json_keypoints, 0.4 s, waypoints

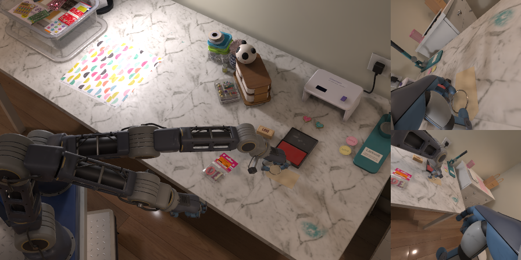R 660 -185 214, 0 0 -100, 100 0 0, 43, tips 13 1 99, 13 77 100, 5 37 63, -9 34 56. L 973 36 15, 0 1 -100, -100 6 0, 23, tips 13 -14 91, 14 -63 91, 5 -37 54, -8 -35 49. Camera 661 -829 1465, 3 60 -80, 99 -13 -6
{"right": {"points": [660.0, -185.2, 334.1, 628.1, -185.2, 214.2, 691.2, -185.2, 214.0], "thumb": [13.0, 1.1, 99.1], "index": [12.8, 76.8, 100.3], "middle": [4.9, 36.6, 62.5], "ring": [-8.5, 33.7, 55.7]}, "left": {"points": [973.7, 34.6, 134.8, 951.8, 36.7, 14.9, 994.8, 34.3, 14.7], "thumb": [13.5, -14.4, 90.6], "index": [13.9, -63.4, 91.5], "middle": [5.1, -36.8, 54.3], "ring": [-8.4, -34.8, 49.0]}}

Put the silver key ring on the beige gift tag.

{"right": {"points": [660.0, -184.9, 334.1, 628.2, -184.9, 214.2, 691.2, -184.9, 214.0], "thumb": [12.3, 1.4, 99.9], "index": [12.8, 77.0, 100.3], "middle": [4.9, 37.3, 62.6], "ring": [-8.6, 34.4, 55.7]}, "left": {"points": [976.6, 31.8, 119.6, 962.7, 33.0, -0.5, 991.2, 31.1, -0.4], "thumb": [12.8, -16.6, 90.0], "index": [13.7, -59.3, 90.0], "middle": [5.1, -36.8, 55.0], "ring": [-8.3, -34.8, 48.9]}}
